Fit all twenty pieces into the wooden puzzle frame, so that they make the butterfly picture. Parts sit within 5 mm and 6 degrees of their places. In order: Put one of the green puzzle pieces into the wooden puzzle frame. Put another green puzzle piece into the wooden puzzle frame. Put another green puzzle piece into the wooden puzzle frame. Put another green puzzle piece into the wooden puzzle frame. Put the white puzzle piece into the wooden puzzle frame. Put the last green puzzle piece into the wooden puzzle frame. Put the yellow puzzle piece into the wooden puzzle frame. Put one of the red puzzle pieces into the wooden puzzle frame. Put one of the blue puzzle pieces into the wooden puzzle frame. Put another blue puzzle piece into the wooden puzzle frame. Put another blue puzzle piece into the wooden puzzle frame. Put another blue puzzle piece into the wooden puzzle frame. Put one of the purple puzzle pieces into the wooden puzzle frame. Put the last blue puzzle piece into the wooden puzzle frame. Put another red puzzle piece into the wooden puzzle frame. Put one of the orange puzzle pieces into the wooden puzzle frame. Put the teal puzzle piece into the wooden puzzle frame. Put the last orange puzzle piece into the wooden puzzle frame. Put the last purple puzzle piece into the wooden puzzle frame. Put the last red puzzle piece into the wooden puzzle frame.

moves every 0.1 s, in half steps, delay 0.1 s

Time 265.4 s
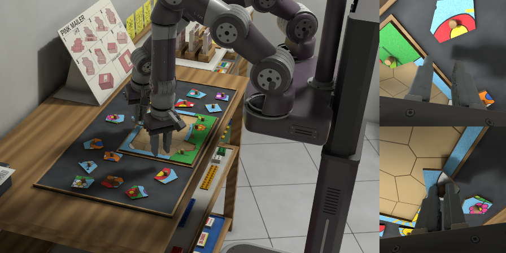C531 R466747672495598521403500476010e519644673 L484746622498600504409500458029e496619617

R511504404498546501500e504546447 L451496383493528496500e572542407
R506506424498536501500 L449506383493528496500
R505512451498526501500e497532474 L453498382490528494500e583548427
R500518479 L459490383488526493500e576544437
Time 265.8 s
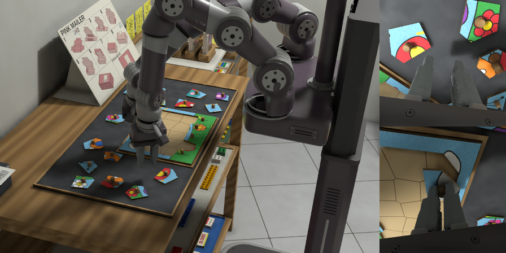C531 R466749654500598521400500503010e519652663 L474746605498600506404500473029e494620601

R505528495 L479500410486518494500e565546465
R502514501 L492500457e545536496
L494498479e532528510
Le530526512
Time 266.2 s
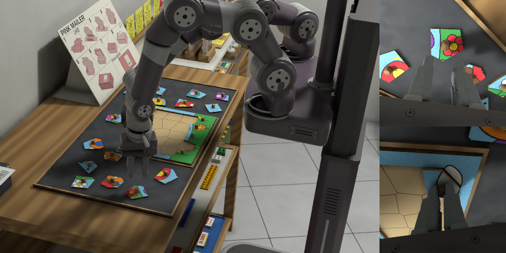C531 R467753654501598521400500504010e518655663 L472746596498600506402499479029e498623595

Le530526510
Le532526510
Le532526510
R503498503 Le532526510
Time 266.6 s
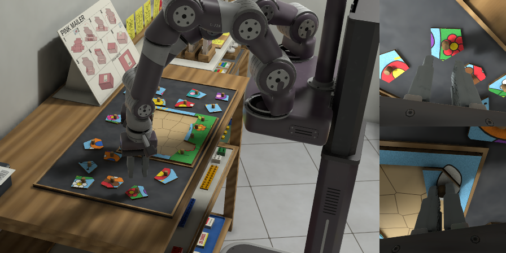C531 R467753654501598521400500504010e518655663 L472746596498600506402499479029e498623595

R504500505 Le532526510
Le532526510
Le532526510
Le532526510
hold
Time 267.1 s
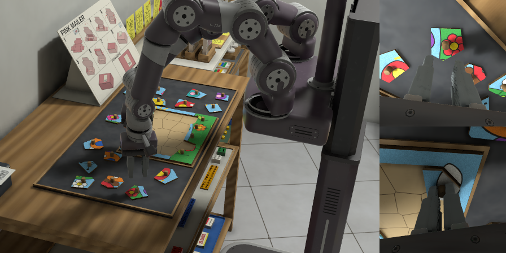C531 R467753654501598521400500504010e518655663 L472746596498600506402499479029e498623595

Le443482495
L505504505500500500500
hold
R505500503 L506496507
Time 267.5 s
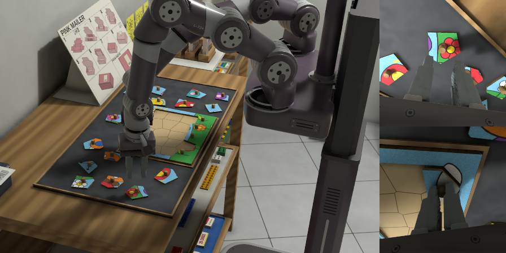C531 R466753654501598521400500504010e518655663 L471745595498600505402499480029e490620594

R505500503
R502504501
R500506500
R500504500
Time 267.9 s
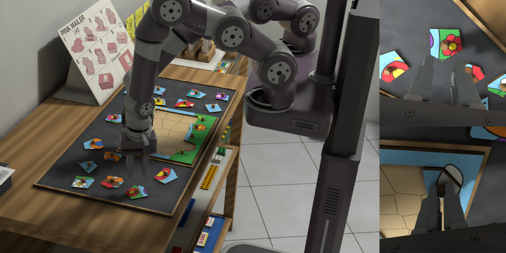C531 R467754654501598521400500504010e518656663 L472745595498600505402499480029e490620594

R498500501
R498498499
hold
R502498499500500500510
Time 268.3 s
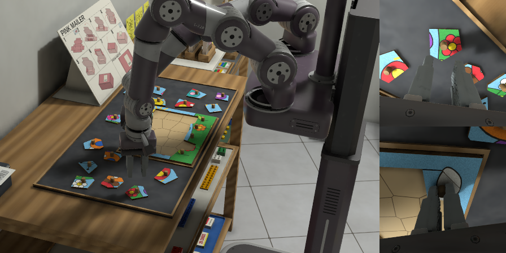C531 R466755654501598521400500504010e517657663 L472745595498600505402499480029e490620594

R502500501
R502498501
R502490501
R502480501
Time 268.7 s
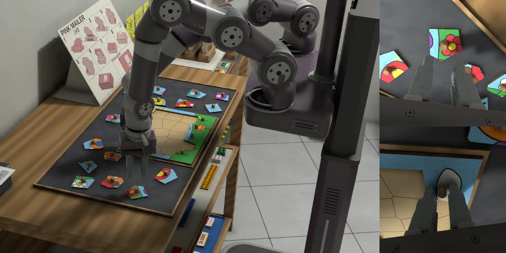C531 R466755654501598521400500504020e517657663 L471745595498600505402499480029e490620594

R502470501
R502464501 L502498501
R502476501
R502490501
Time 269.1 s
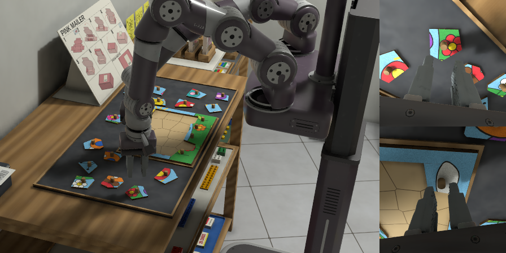C531 R466749654501598521400500504020e518652663 L471745595498600505402499480029e490620594

hold
hold
R507494531498476501508
R512490565494450500500 L502498499
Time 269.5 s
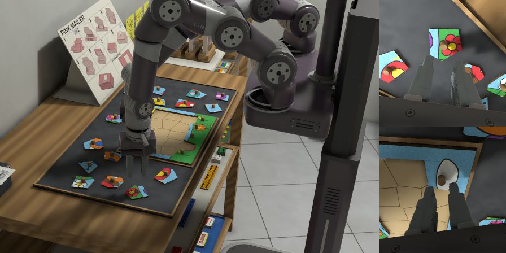C531 R466748656499598521400500497028e518649664 L471745595498600505402499480029e490620594

R517486591491430498500 L502498499498500501500
R519486605491416496500
R520486611493410496500 L502498499498500499500
R520488611495410495500 L502500499498500499500
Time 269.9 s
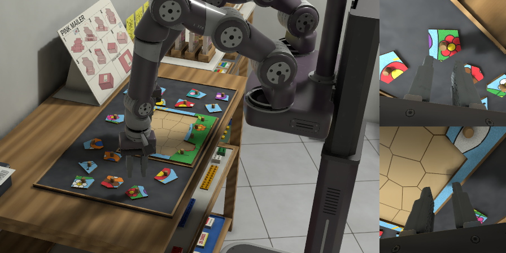C531 R470746678491599511419499441028e520635679 L471745595498600504402499480029e490620594

R518492611494410493500 L502500499
R518494609495412491500
R517496614497408490500 L502500499
R518498611499408490500
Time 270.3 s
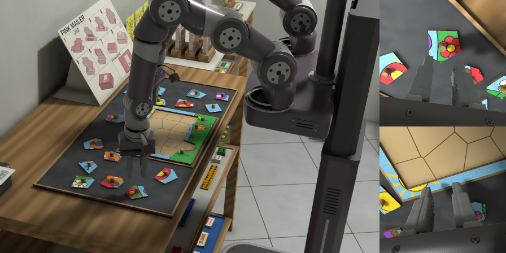C531 R474744702493600501474499404028e520631698 L471745595499600503402499480029e490620594

R517500605502412491500
R517500599502418493500 L502498499498502501500
R514502581502434493500
R510502559503450495500 L504500501500500500500
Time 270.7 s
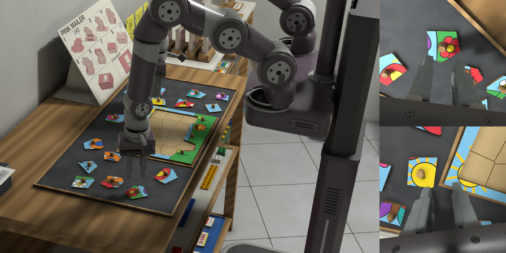C531 R478745723498600499532500405028e521633712 L471745595498600503402499481029e490620594

R507500531503472497500
R503498510502490499500
hold
L502498499
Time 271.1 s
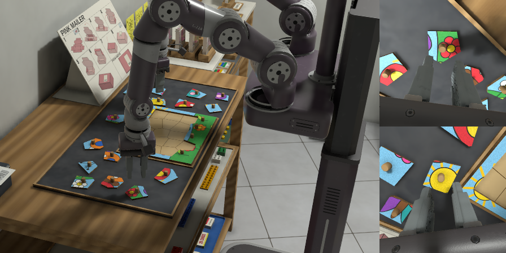C531 R479745727499600500544500410028e522634714 L471746595499600503402499480029e490620594

hold
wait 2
L504498501
R500500500
L504498501
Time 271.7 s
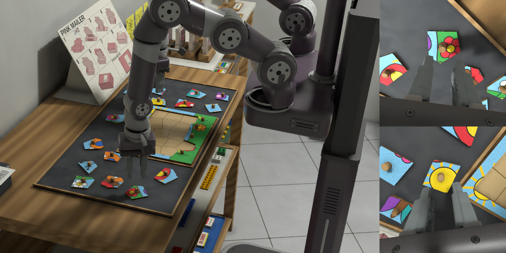C531 R479745727499600500544500410028e521634714 L471746595499600503402499480029e490620594

hold
L502498501
hold
R502508501 L504508499
R505524505 L507526496
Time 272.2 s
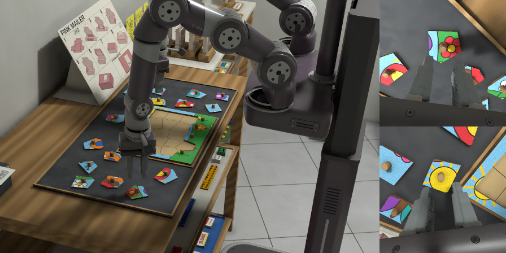C531 R478745727499600500544500410028e521635714 L471746595498600503402499480029e489621594

R505538505 L507540494
R503540503 L503542495
R502536501 L504536499
R502524501 L502526501
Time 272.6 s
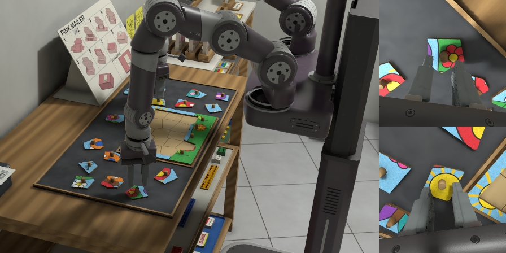C531 R479754728500600500544500410028e519641715 L472754594499600503402500480029e486629593

R504514501 L502514501
L502506501
R502502499
L502500499
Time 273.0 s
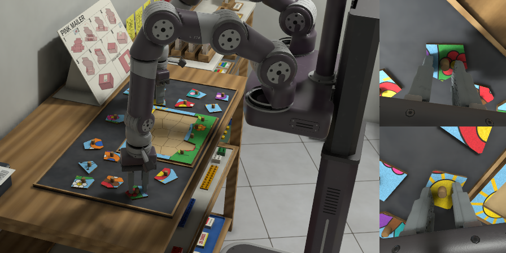C531 R479757728500600500544500410028e519643715 L472758594499600503402499481029e486631593

hold
hold
R501496502500500500472 L504498501500500500472
hold
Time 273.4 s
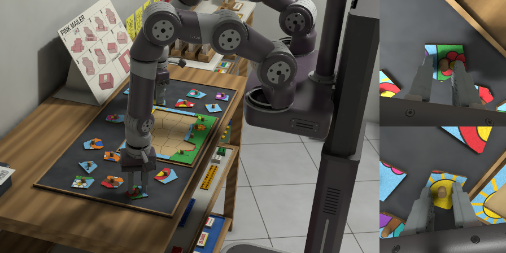C531 R479757728500600500544500410027e519643715 L472758594499600503402499480029e486631593

hold
hold
R502492499 L502492501
R502480499 L502478501
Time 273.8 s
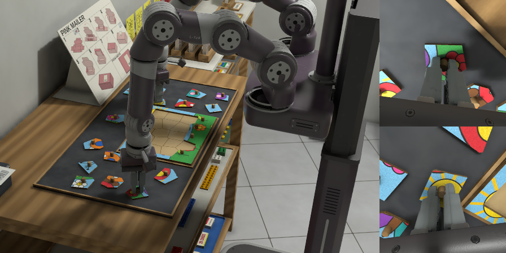C531 R479756728500600500544500410010e519643715 L472757594499600503402499480011e486631593

R504468499 L502466501
R504460501 L504460501
R502464501 L506466498
L504482499
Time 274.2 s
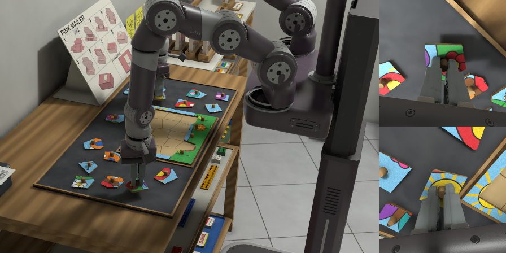C531 R479749728499600500544500410010e521637714 L472750594498600503402499480011e488624593

hold
R500498500
hold
L510498514500486500500
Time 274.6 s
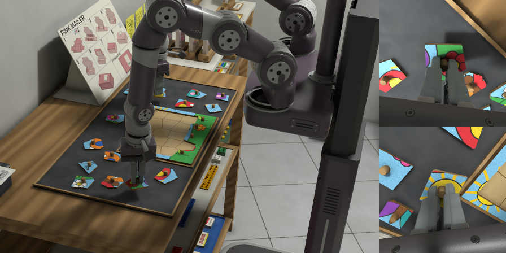C531 R479749728500600500544500410010e521636714 L472749594499600503402499481011e488623594

L523494537500460500500
L533492559500440500500
L539492574502426499500
L543492581502416499500
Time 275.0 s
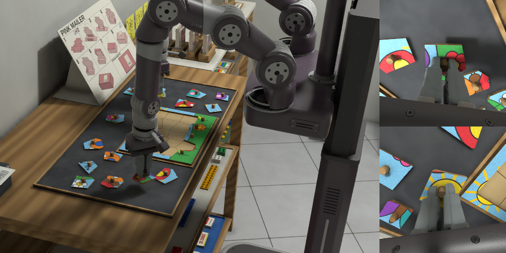C531 R479749728500600500544500410010e521637714 L478748605498600501418499443011e491622604

L547494587502410499500
L548496590504406499500
L551498594504404499500
L549500594504404499500
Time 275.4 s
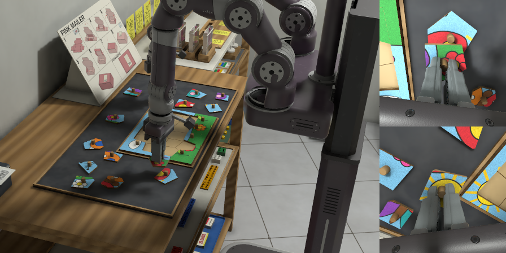C531 R479748728500600500544500410010e521637714 L488748623498600499474499403011e500621621

L549502594506404498500
L549504592506404498500
L546504589506408498500
L543506581506416498500
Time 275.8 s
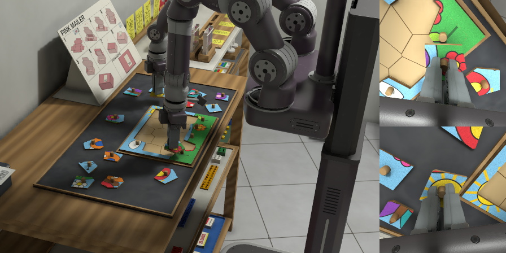C531 R479749728500600500544500410010e521637714 L499748642499600499543500410011e508622637

L535506565504432499500
L525510545504452499500
L513522523504476499500
L504528507
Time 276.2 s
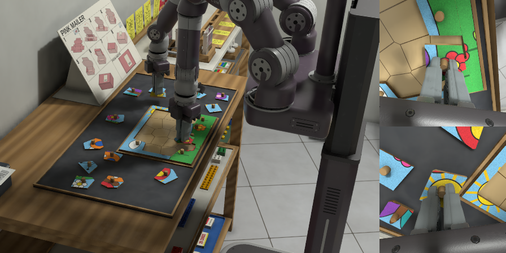C531 R479749728500600500544500410010e521637714 L504751652500600500573500432011e511625646

L502518499
L501504498500500500500
hold
hold
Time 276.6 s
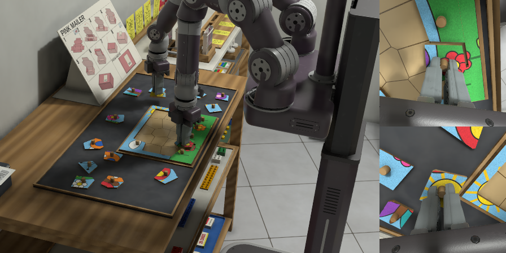C531 R479749728500600500544500410010e521637714 L504754652500600500574500432011e511627646

L501500498497500503500
L501504498495500504500
L503506497
L503508497498500501500
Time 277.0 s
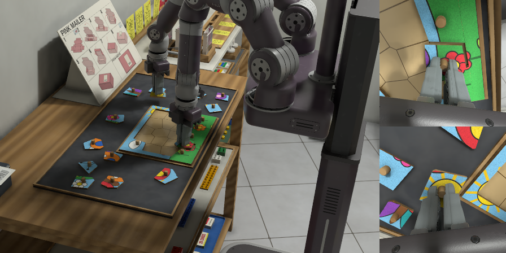C531 R479748728500600500544500410010e521637714 L504755652498600498574500432011e513628646

L504506499
L504504499
L506502498
L508500498
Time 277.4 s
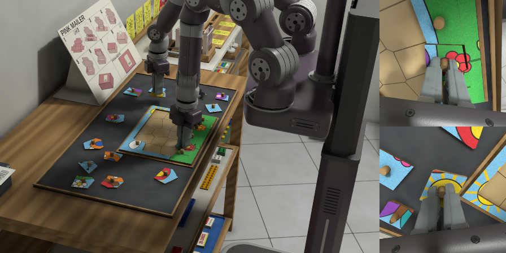C531 R479749728500600500544500410010e521637714 L505756652498600497574499432011e513630646

hold
L504500499500500500510
hold
L501500498
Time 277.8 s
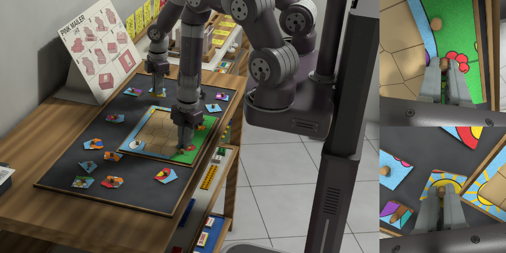C531 R479749728500600500544500410010e521637714 L505756652498600497574499432021e514630646

hold
hold
L502490499
L502480499
L501470498
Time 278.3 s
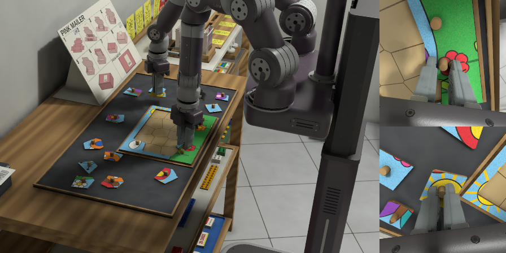C531 R479749728500600500544500410010e521637714 L505755652498600497574499432021e514628646

L501468498
L503478497
hold
hold
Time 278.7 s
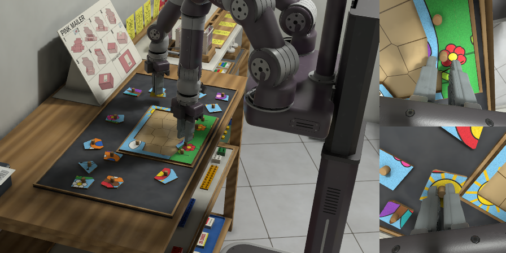C531 R479749728500600500544500410010e521637714 L505750652498600497574499432021e514623646

L502500499
hold
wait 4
L501500496
hold
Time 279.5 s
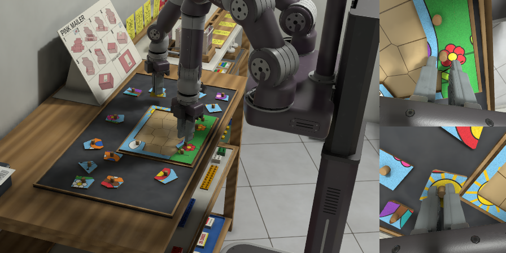C531 R479749728500600500544500410010e521637714 L505750652498600497574499432021e514623646

L501498498
L502498499
hold
R502498493500514500500 L499498490500500500508
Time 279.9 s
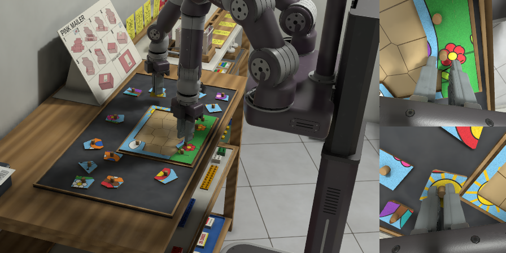C531 R479749728500600500544500410010e521637714 L505750652498600497574499432021e514623646

R505496482500538500500 L493494473500498500500
R506496469500560500500 L486490456502496499500
R506496461500578500500 L482488443502494499500
R507498457499588498500 L480488437500494500500
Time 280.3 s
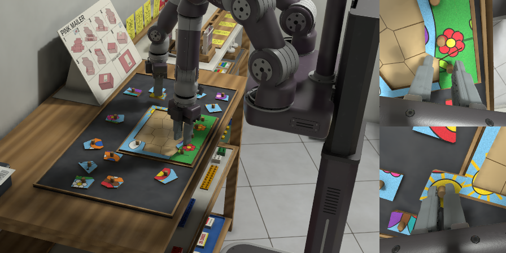C531 R480748722500600500503500400010e521635711 L502748644499600498575500434029e511622639

R507496457500592500500 L480490435500492500500
R509498458500590500500 L480492437500494500500
R509500456500592500500 L482492434500494500500
R507502459500590500500 L480492435500494500500
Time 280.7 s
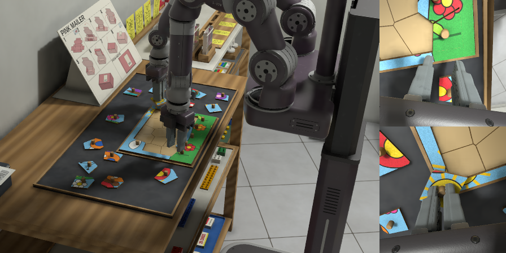C531 R481748713500600500439500421010e520634705 L497747630500600499578500438029e506620626

R508502460500586500500 L478494437500492500500
R505500465500576500500 L481496439500494500500
R505500472498562501500 L481496441500494500500
R506510484498538501500 L484498449498494501500
